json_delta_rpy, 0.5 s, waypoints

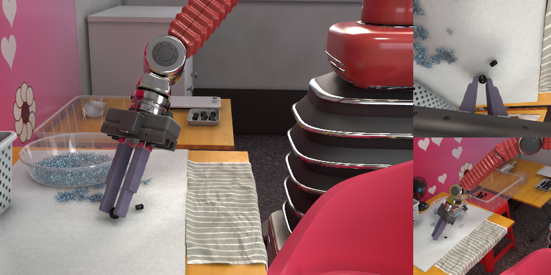R 642 621 128, 26 53 -81, -89 45 0, 18. Camera 474 1390 504, 2 -95 -31, -100 -2 1

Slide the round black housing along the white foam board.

{"arm": {"position": {"x": -21.1, "y": -63.3, "z": 5.5}, "rotation": {"roll": 0.1, "pitch": -0.2, "yaw": 13.4}, "grip": 0.00}}
